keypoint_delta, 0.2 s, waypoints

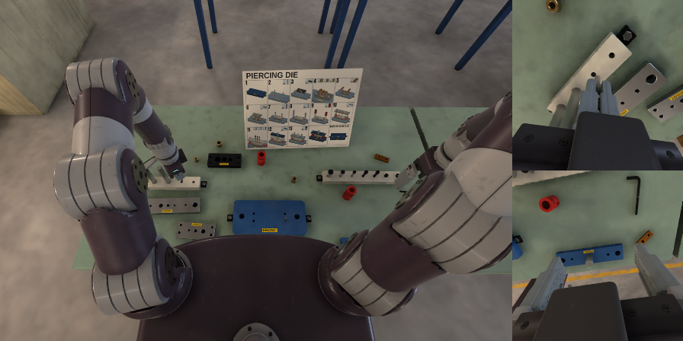R 444 623 304, 0 100 0, 100 0 1, 94. L -268 778 411, 0 100 0, 50 0 -86, 7. Base. Head -1 61. Camera 1723, 0 88 48, 100 0 0

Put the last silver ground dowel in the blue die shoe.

R501500499500500501500500501 L579474460499500504506501492 B501500500 E500500
